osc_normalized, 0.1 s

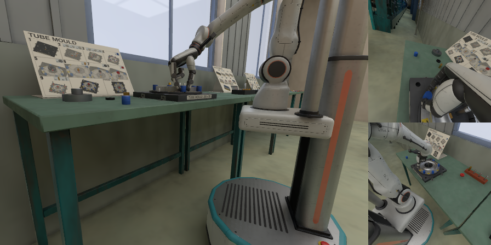R 443 171 879, -15 19 -97, 78 62 1, 10, tips 24 43 176, 22 83 178, 10 64 89, -14 61 80, -31 59 72. Base. Camera 161 920 888, 33 -92 -21, -94 -34 3

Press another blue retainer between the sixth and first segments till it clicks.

[0.003, 0.002, 0.034, 0.000, 0.000, 0.000, 1.00, 0.000, 0.000, 0.000, 0.000, 0.000, 0.000, 0.000, 0.000, 0.000, 0.000, 0.000, 0.000, 0.000, 0.000, 0.000, 0.000, 0.000, 0.000]
